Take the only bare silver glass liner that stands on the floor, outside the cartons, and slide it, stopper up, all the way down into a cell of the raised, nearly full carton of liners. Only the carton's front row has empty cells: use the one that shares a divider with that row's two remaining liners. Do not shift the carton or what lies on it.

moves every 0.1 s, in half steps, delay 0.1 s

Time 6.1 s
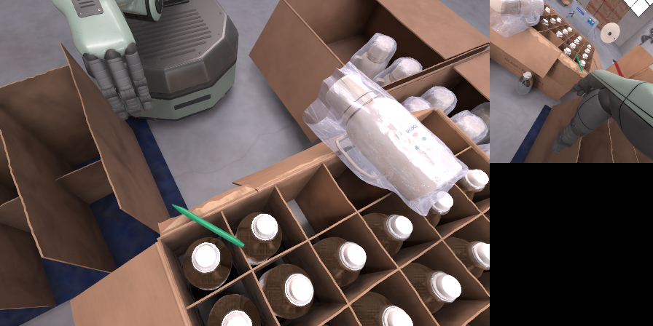C562 R455594340500600500546500411115t519487648i527625649m505626650r484626645e443603419

hold
Rm500498500
Ri497500500m500477498r500488501
Ri495500500m501448482r500451492
Ri493500499m502435455r502429465
Rm502451449r503438437
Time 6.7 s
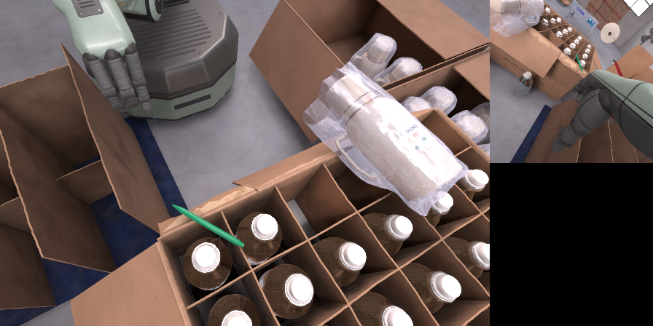C562 R455594340500600500546500411100t519487648i524625649m506588641r483594644e443603419

Rm502478463r503470443
hold
Rm501498492r500500491
Ri499500500m500500494r500500498
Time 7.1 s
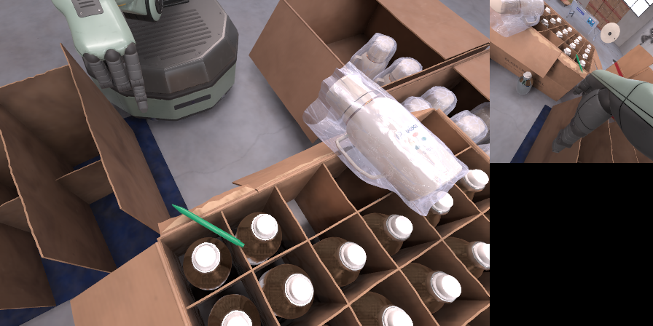C562 R455594340500600500546500411081t520487647i520621650m508553595r486548581e443603419

R504500500499494502500t500503501i500497500
R510500499496486502500t500505501i500496500
R520500498492472505500t500504501i500496500
R530500497489458507500t500504501
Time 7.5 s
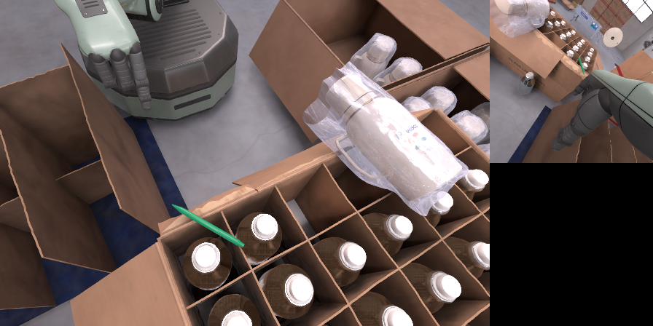C562 R457594340498600498552499415075t520491649i520617650m508553590r486548580e443603419

R541502497484448507500t500504500
R549506499483442506500t500505501i500496501m500500499r500500499
R555514498478438506500t500501500i500499500
R559522498473438503500t499500500
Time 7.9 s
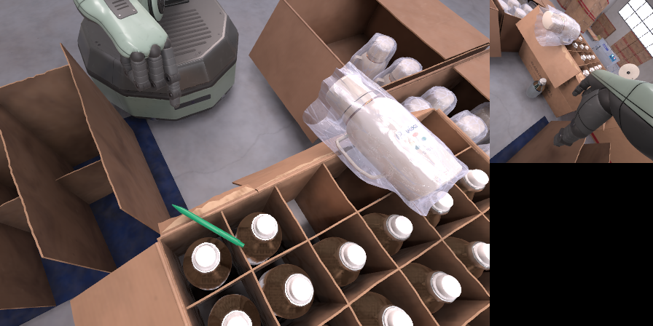C562 R466595338496599484582494444069t520496649i520614651m508553589r486548580e444603418

R567532500469440501500t500504500i500497500
R572544501466442498500t500500499i500502500m500500501r500500501
R577558499464444497500t500499500i500500501
R581570497461446495500t500499499i500503499
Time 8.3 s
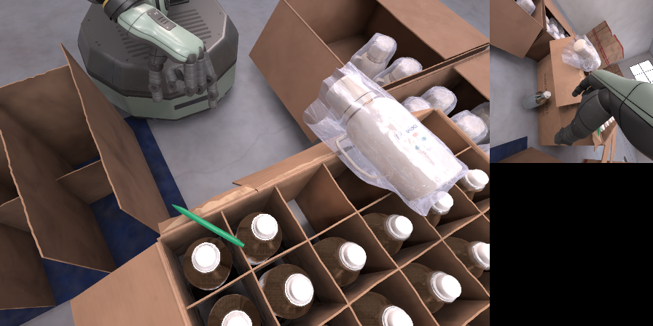C562 R482603337507592461599487488067t520497649i520614650m508553589r486548580e446605424

R581582497460452493500
R576592496460458493500t500501500i500501499
R572598496460466493500
R566604495462472494500
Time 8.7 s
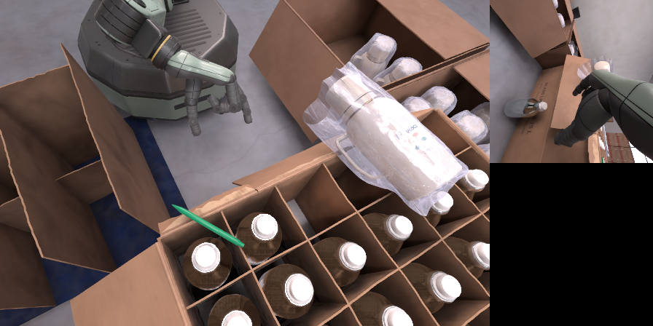C562 R500621335527577442595486527069t519496649i520616650m508553590r486548580e448607435

R559608495463478496500
R550608497464482497500
R540598498470486499500
R528584500478492498500
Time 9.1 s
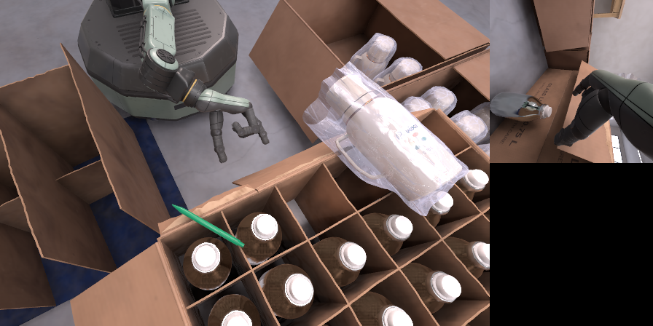C562 R513643333539558429589494545069t519496649i520616650m508553590r486548580e449608441

R520562502484494500500
R511542502490496501500
R504524500495498501500
R502510501
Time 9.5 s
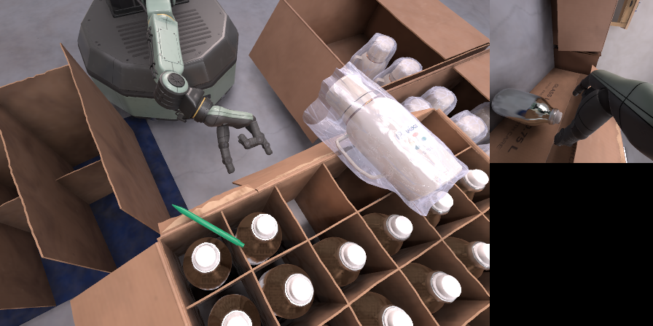C562 R517654333543550425587500549069t519496649i520616650m508553590r486548580e449608441

hold
hold
R501502498i500498500
R507510488t500503500i500495500
R515518479t500507500i500492500
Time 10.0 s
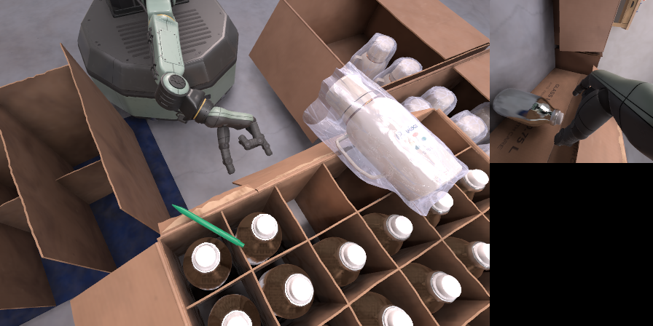C562 R518655333542550424587500549069t519496649i520615650m508553590r486548580e449608441

R521528468t500510500i500490500
R525536461t500511500i500489500
R526536460t500510500i500489500
R522530462t500510500i500489500
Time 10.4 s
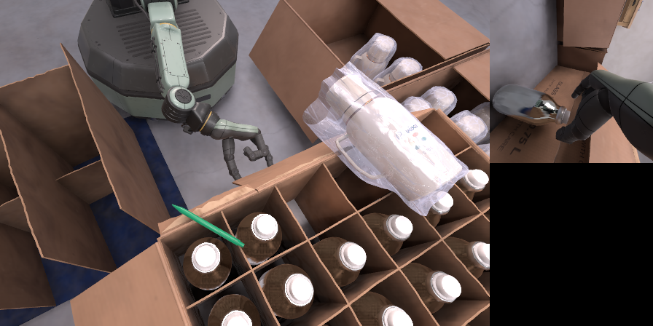C562 R522661326542550424587500549054t520506649i520604650m508553590r486548580e452607432

R516520472t500510500i500489500
R510512483t500509500i500489500
R505506491t500509500i500489500
Rt500510499i501489500
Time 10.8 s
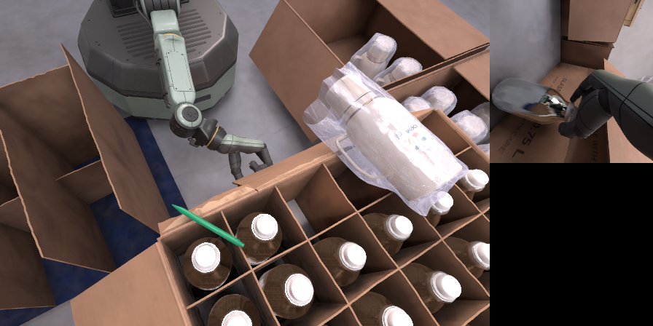C562 R526666320542550424587500549037t520516649i520592650m508553590r486548580e454605423

Rt500510499i501490500
Rt500499500i500499500
Rt501506499i501492498m500500498r500500498
Rt501515497i502484495m500499496r500500496
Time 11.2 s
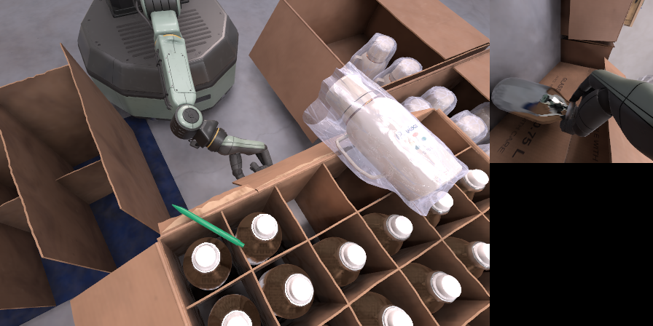C562 R526666319542550424587500549026t520524649i520584651m508553590r486548580e455604423

Rt502523495i503478494
Rt501522495m500500496r500500496
Rt501523495i503478494m500500496r500500497
Ri503477494m500500496r500500497
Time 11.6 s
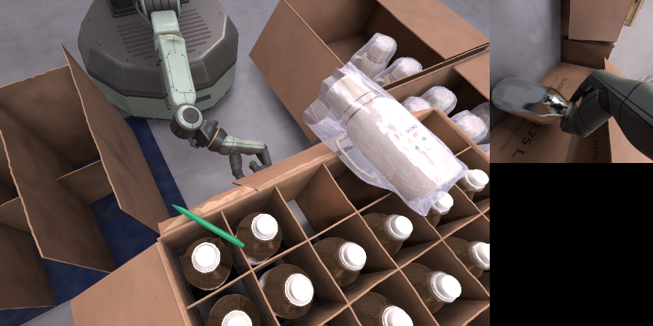C562 R526666319542550424587500549024t520525648i520582650m508552586r486548576e455604423

Rm500500496r500501497
Rm500500496r500501497
hold
R499500502502500501500m500500496r500501497
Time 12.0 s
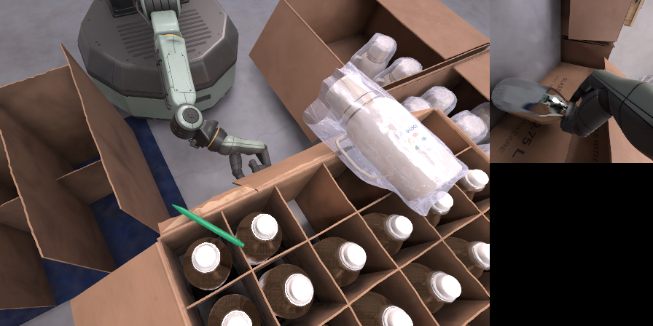C562 R526666319542550424587500549024t520525648i520582650m508552581r486549572e455604423

R497502505503500502500
R496500507505500503500
R494500510509500505500t502523495m500502498r500501498
R493498512512500507500
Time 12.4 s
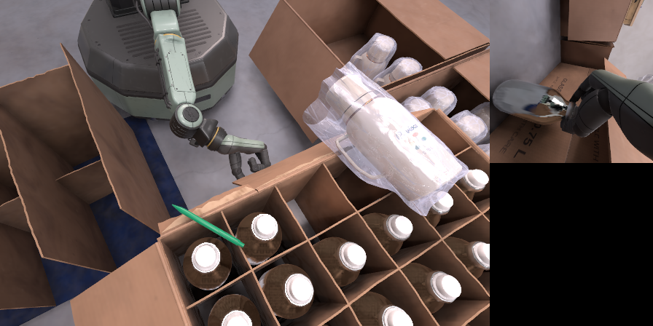C562 R525666320542552426587500549024t519525648i520582650m508552577r486550569e454604423

R493498512514500508500
R493498512515500509500
R493496512517500510500
R495496513517500510500
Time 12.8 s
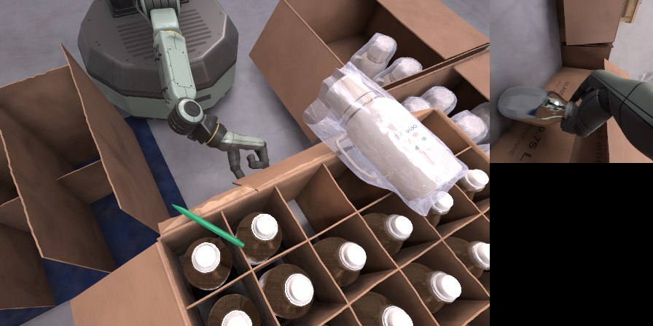C562 R524666323539561431587500549024t519525648i520582650m508554575r486551568e454605424

R494498510517500510500
R495498509515500509500
R496498507512500507500
R498500503507500504500
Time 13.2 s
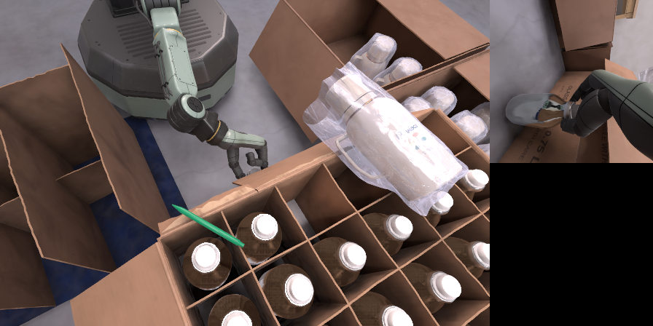C562 R522666326534572439587500549024t519525648i520582650m508554575r486551568e455604423

hold
hold
R495488509
R487470518502500501500
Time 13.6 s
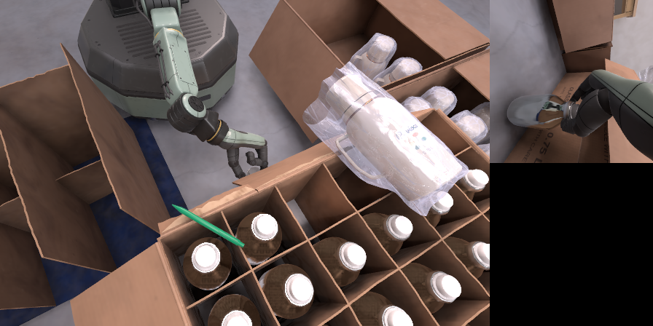C562 R522666326533574442587500549024t519525648i520582650m508554575r486551568e455604423

R481446528505500503500
R476426532510502506500
R474408531514504508500
R479396524517506507500
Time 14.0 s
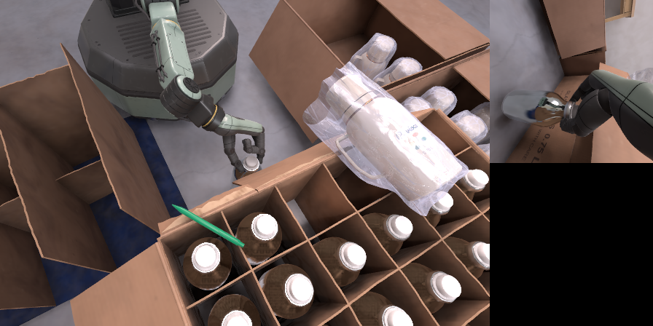C562 R518656333530578445587500549024t520525649i520582650m508554575r486551568e453606429

R485390514511512504500
R490388506503518502500
R492390502502520501500
R494390499503522499500
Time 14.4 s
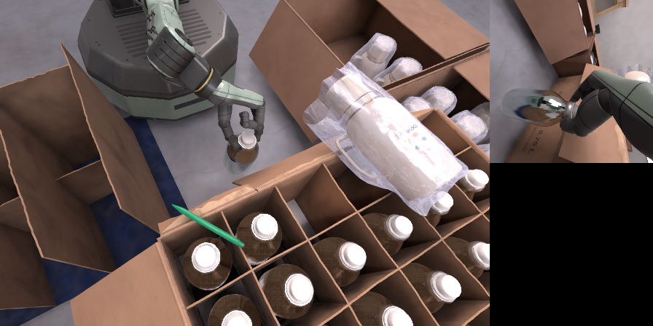C562 R514633337523582448591500541024t520525649i520582650m508554575r486551568e453606429

R499388495501522498500
R504388493500520500500
R506390490500520500500
R508392486500522500500
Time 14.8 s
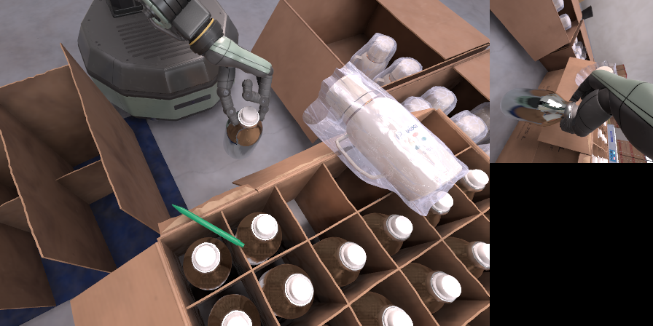C562 R513608336514583446597500525024t520525649i520582650m508554575r486551568e455605424

R511392486500522500500
R514390485500520500500
R514392480501520498500
R516394477501522498500
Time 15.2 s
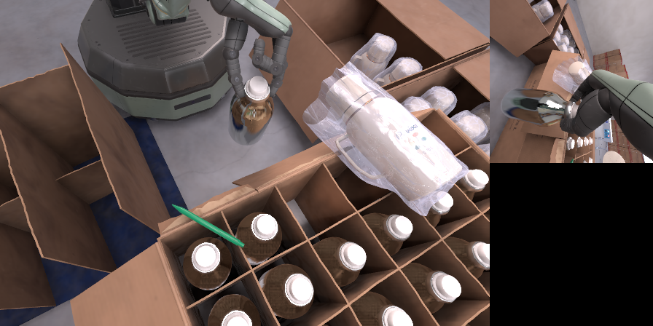C562 R514585333505583444600500509024t520525649i520582650m508554575r486551568e462599410

R523400469502522501500
R531404460502520501500
R540418445500520500500
R547434432498520499500
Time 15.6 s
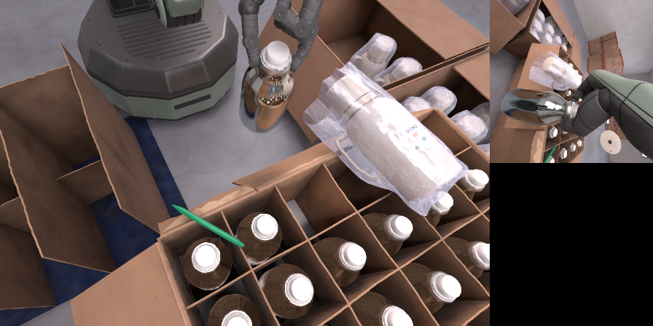C562 R519563326496584445600499493024t520525649i520582650m508554575r486551568e473587393

R556454421498520499500
R560472415498520499500
R561492413498516499500
R560504415498512499500
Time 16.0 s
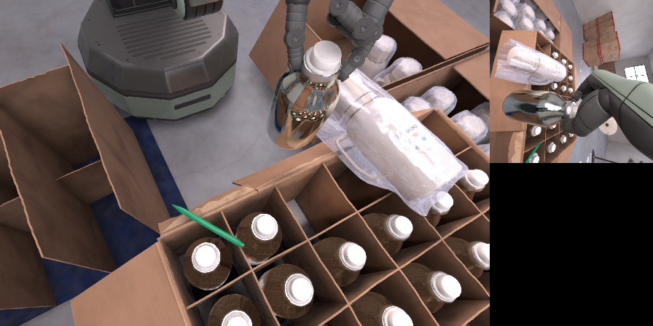C562 R530552309488584447597499477024t520525649i520582650m508554575r486551568e484573383

R551508426
R541508438497502498500
R529508459
R520506475
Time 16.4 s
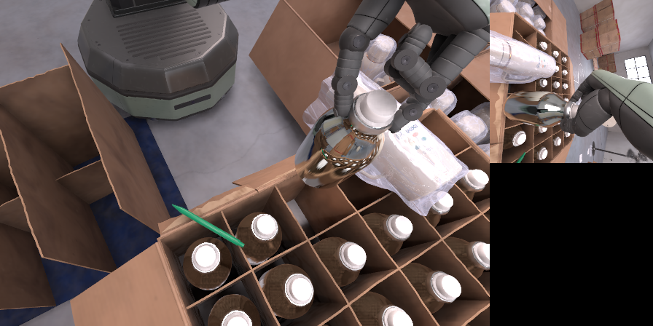C562 R541553292484584448596500471024t520525649i520582650m508554575r486551568e490564378

hold
R502500497
Rt500522495i504477493r500501500
hold
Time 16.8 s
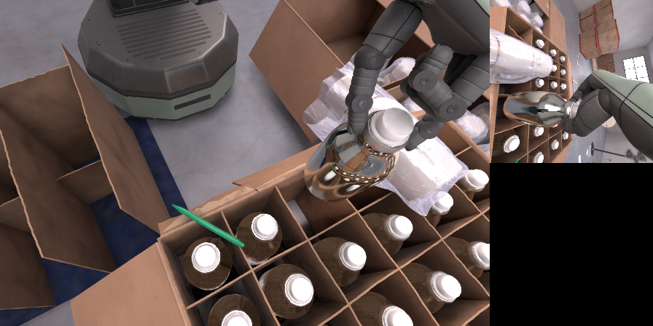C562 R544554289485584448596499471024t520525649i520582650m508554575r486551568e490562377

R500500500
R498504499496502502500
R497512498492504502500
R498516496489504503500
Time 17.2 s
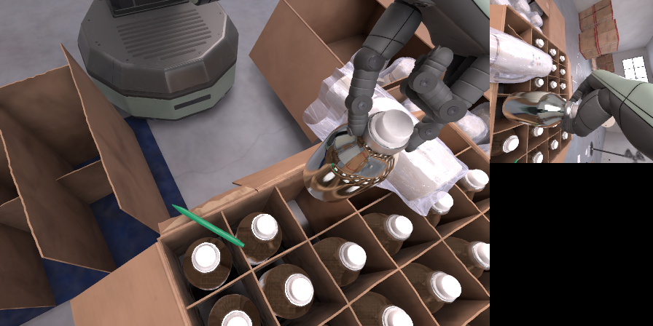C562 R544554288484583446595499470024t520525648i520582650m508554575r486552568e490563378

R498520496488504505500
R496516495491504504500
R495514497
hold
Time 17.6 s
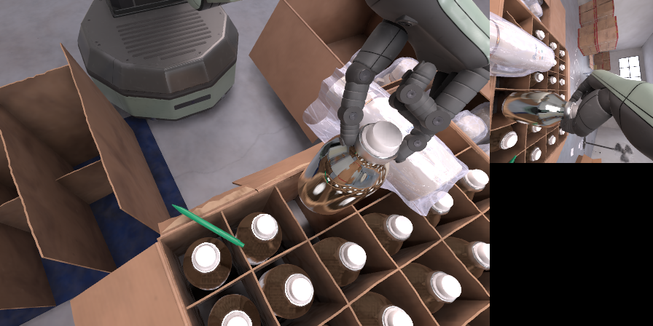C562 R543558287481578441595499467024t520525648i521582650m508554575r486552568e490568382

R500500500
hold
hold
R499510497
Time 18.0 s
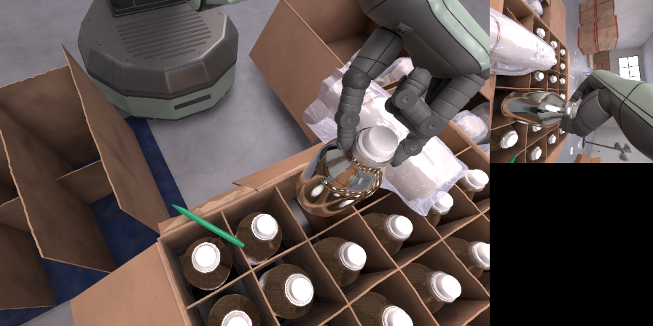C562 R543559287480578440594499467024t520525648i521582650m508554575r486552568e490568382

R498524492
R499532495
R499534497
R500538500
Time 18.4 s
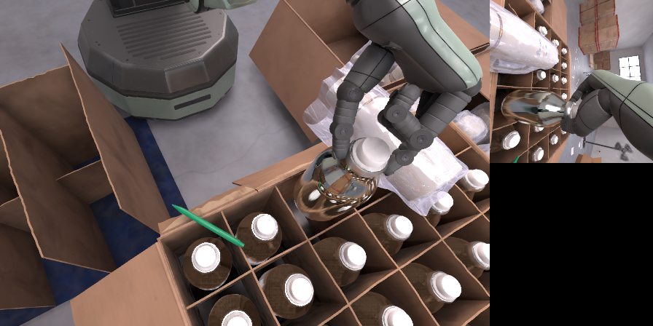C562 R542564286480578441594499467024t520525648i521582650m508554575r486552568e489570383

R499546502
R501560503
R501570503
R501578503
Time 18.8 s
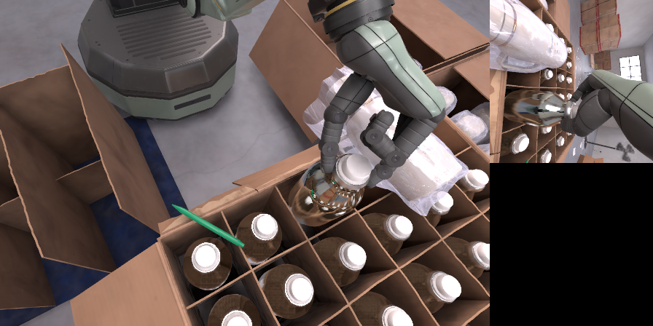C562 R542575286480578441594499467024t520525648i521582650m508554575r486552568e486575387

R501578503
R501578503
R499576502498500499500
R499576502
